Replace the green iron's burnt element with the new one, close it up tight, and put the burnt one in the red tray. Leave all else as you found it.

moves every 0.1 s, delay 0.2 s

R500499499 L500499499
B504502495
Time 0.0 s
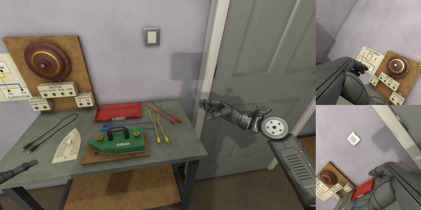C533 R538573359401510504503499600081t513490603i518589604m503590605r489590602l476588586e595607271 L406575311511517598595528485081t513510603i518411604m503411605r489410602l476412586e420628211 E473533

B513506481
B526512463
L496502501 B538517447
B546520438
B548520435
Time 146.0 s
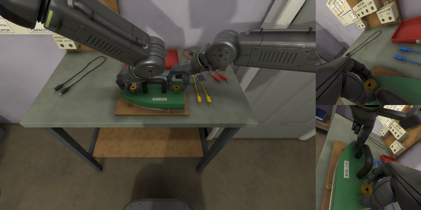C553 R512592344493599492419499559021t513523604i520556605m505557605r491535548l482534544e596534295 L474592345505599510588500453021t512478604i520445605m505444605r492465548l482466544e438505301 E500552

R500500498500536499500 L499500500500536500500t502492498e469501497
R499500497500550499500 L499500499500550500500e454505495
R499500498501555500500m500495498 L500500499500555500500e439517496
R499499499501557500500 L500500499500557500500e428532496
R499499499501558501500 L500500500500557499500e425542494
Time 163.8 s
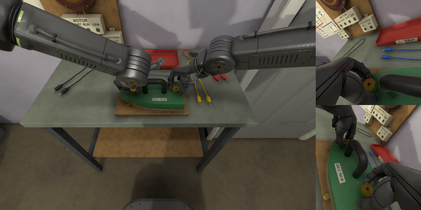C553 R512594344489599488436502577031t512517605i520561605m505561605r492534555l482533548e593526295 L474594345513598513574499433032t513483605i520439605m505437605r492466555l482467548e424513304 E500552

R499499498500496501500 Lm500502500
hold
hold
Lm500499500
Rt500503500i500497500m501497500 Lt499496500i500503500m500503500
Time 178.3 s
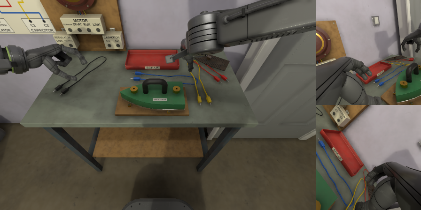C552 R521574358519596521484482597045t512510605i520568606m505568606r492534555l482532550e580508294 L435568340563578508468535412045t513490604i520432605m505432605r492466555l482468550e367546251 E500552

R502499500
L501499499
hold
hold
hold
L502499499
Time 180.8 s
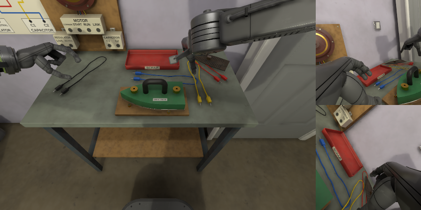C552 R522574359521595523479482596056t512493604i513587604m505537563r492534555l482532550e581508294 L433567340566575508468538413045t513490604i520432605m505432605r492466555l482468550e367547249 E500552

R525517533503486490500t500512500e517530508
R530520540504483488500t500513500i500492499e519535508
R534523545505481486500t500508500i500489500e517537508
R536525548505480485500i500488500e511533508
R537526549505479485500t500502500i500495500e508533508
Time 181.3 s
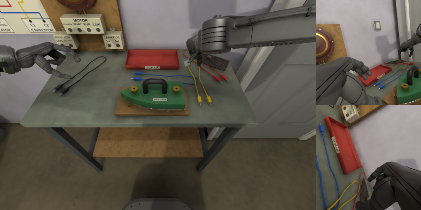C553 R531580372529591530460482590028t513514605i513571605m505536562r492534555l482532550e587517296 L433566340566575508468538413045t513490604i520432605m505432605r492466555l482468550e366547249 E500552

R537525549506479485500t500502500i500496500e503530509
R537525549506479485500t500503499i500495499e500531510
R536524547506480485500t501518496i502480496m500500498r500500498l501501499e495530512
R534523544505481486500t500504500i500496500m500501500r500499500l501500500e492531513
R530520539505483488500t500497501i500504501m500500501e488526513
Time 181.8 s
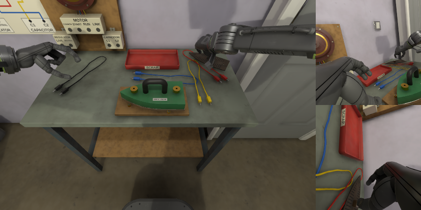C553 R546590393536581546432489573017t513518604i513560605m505536562r492534555l482532550e590530299 L433566340566575508468538413045t513490604i520432605m505432605r492466555l482468550e366547249 E500552

R525516534504485490500i499510502m500500501l500500501e486524512
R520512528504488491500e486525512
R516509522504491493500
R511506513
R506503506502497498500
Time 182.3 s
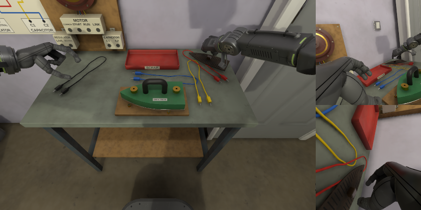C553 R557598409537573558417498556017t513518605i513560605m505537562r492533555l482533550e586541304 L433566340566575508468538413045t513490604i520432605m505432605r492466555l482468550e366547249 E500552

hold
hold
hold
hold
R500504498
R500509498499500500500
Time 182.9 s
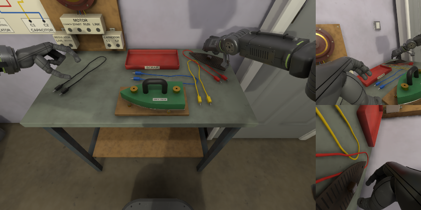C553 R560599411537570561415499552018t513518605i513560605m505537562r492533555l482533550e584546305 L433566340566575508468538413045t513490604i520432605m505432605r492466555l482468550e366547249 E500552

R500514498
R499516499
R500515499
R500512498
R501507498
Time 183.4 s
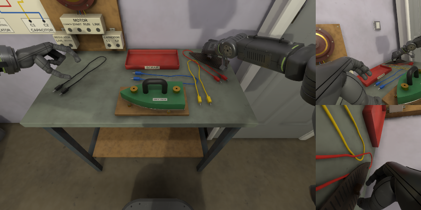C553 R559605411537571560415500552018t513518605i513560605m505537562r492533555l482533550e583549306 L433566340566575508468538413045t513490604i520432605m505432605r492466555l482468550e366547249 E500552

hold
hold
R500500498
hold
hold
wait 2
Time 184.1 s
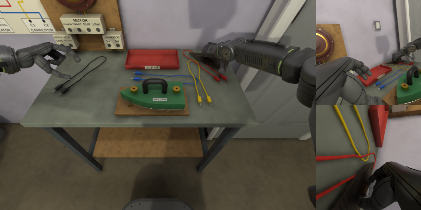C553 R559607411537571560415500552018t513518605i513560605m505537562r492533555l482533550e583550306 L433566340566575508468538413045t513490604i520432605m505432605r492466555l482468550e366547249 E500552

hold
R500499498
hold
hold
R500499498
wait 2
Rt500504500i500497500
Rt500509500i500492500
Rt500504500i500496500
Rt501507498i501493498m500500499r500501499l500500499
Rt500503500i500496500m500500501r500501500l500500499
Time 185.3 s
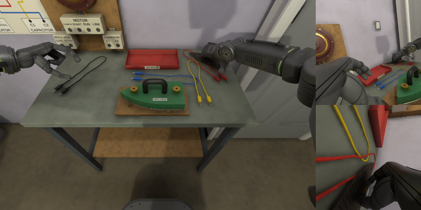C553 R559607411537571560415500552011t513523605i513556606m505536562r492533555l482533550e583550306 L433566340566575508468538413045t513490604i520432605m505432605r492466555l482468550e366547249 E500552

Rt500503500i500496500m500500501l501500500
Rt500502500i500498500m500500501
Rt500508497i501493497m500500498r500500498l500500499
Rt501513495i502488495m500500497l500500498
hold
R500498498t501514496i502487496m500500497r500500498l501500498
R500493498m500500497r500500498l501500498
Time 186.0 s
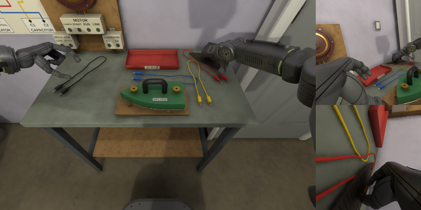C553 R559607411537571560415500552006t513526604i513552605m505537561r492534554l482533549e583550306 L433566340566575508468538413045t513490604i520432605m505432605r492466555l482468550e366547249 E500552

R500488498r500500498
R500482498t501513496m500500497r500500498l500500498
R500479498
R500478499m500500497r499500498l500500498
R500479499e500490500
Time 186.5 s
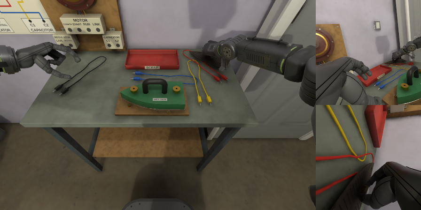C553 R559604411537571560415500552005t513527604i513552605m505537557r492534551l483533546e584548306 L433566340566575508468538413045t513490604i520432605m505432605r492466555l482468550e366547249 E500552

R500485499m500500498r500500498l500501498e499492500
hold
hold
Rm500501499r500501499l500501499
hold
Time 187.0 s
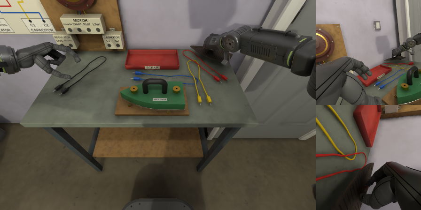C553 R559597411537571560415500552005t513527604i513552605m505537554r492534548l482534543e584544305 L433566340566575508468538413045t513490604i520432605m505432605r492466555l482468550e366547249 E500552

hold
R490499497500498500500
R478500496500495500500r499501499
R464500495500491500500
R454501494501489500500
R444501494501487500500e481503509
R438501493501485499500e477506511
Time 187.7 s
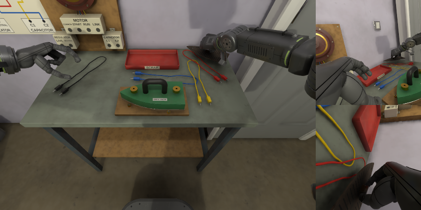C553 R553597411534571562412500548006t513527604i513552605m505538553r491535547l482535543e583544306 L433566340566575508468538413045t513490604i520432605m505432605r492466555l482468550e366547249 E500552

R434501493501484499500e473508512
R433501493501483500500e471513512
R433501493500484500500
R434501492500484500500
R437501493501485500500
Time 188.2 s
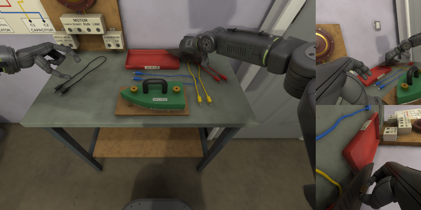C553 R527598409521570568404501529006t513527604i513552605m505538553r491535547l482535543e574546310 L433566340566575508468538413045t513490604i520432605m505432605r492466555l482468550e366547249 E500552

R443501493501486500500
R451501494501488500500
R458501495500490500500
R467500495500492500500
R475500496501493501500
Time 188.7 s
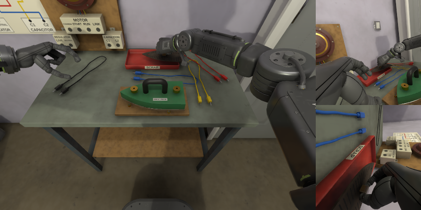C553 R501598407507570572400501508006t513527604i513552605m505538553r491535547l482535543e560553314 L433566340566575508468538413045t513490604i520432605m505432605r492466555l482468550e367547249 E500552

R485500497
hold
hold
hold
hold
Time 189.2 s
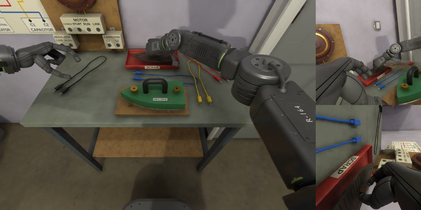C553 R491599407500569572400501499006t513527604i513552605m505538553r491535547l482535543e553556314 L433566340566575508468538413045t513490604i520432605m505432605r492466555l482468550e367547249 E500552

hold
hold
R502499498
hold
hold
R501498499
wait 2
R501499498
